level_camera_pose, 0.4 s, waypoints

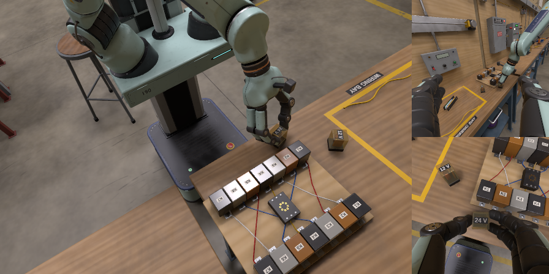R 112 555 397, 28 91 -30, -72 -1 -69, 28, tips 0 -25 175, 15 26 178, -15 25 177. L 317 309 706, -21 15 -97, -97 9 22, 152, tips 0 92 177, 15 -91 178, -15 -91 178. Camera 1513, -11 81 58, 99 13 0
R528639349528591470428499431028t500500500i500500500m500500500 L579577427479515403403509522152t500500500i500500500m500500500

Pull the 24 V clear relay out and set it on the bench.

R528641349528591470428499430013t500533484i500473490m500473490
